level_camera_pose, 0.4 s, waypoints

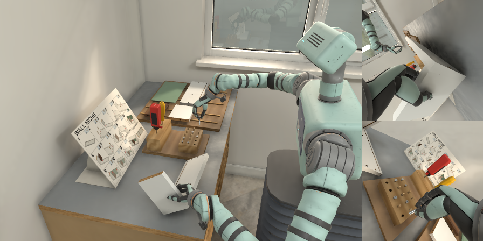R 80 764 1274, 0 100 0, -100 0 -9, 0, tips 13 33 104, 20 47 105, 5 45 105. L -49 803 790, -90 37 25, -28 -1 -96, 11, tips 13 -24 104, 20 -48 104, 6 -48 105. Base. Camera 912, -1 52 85, 100 2 0
R520691568500600500400500491000t500500500i500500500m500500500 L488701447410537525472499404011t500500500i500500500m500500500 B500500500

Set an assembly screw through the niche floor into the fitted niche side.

Rt501501500i500499499 L483700449418552523472499404000t504459476i496519490m497520488
